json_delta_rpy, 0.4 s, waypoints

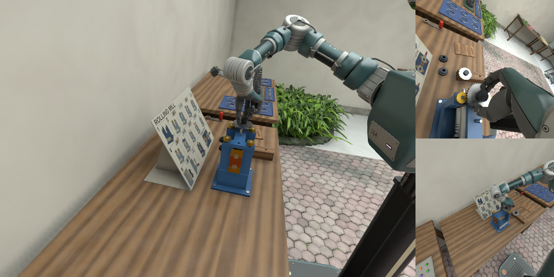R 472 -183 1012, 0 0 -100, -53 -85 0, 37, tips 15 21 124, 24 72 125, 6 72 125, -10 40 66, -21 39 59. Base. Camera 533 618 1362, 7 -87 -49, -99 -12 8

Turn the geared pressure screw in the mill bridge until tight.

{"arm": {"position": {"x": -1.5, "y": -2.3, "z": -1.7}, "rotation": {"roll": 0.1, "pitch": 0.1, "yaw": -1.0}, "grip": 0.26, "thumb": {"thumb_x": 0.1, "thumb_y": 3.6, "thumb_z": 0.0}, "index": {"index_x": 0.0, "index_y": -3.7, "index_z": 0.0}, "middle": {"middle_x": 0.0, "middle_y": -2.7, "middle_z": 0.0}, "ring": {"ring_x": 0.0, "ring_y": 0.0, "ring_z": 0.1}, "little": {"little_x": -0.4, "little_y": 0.2, "little_z": -0.2}}, "base": {"forward": -0.1, "left": 0.0, "turn_left": 0.0}}
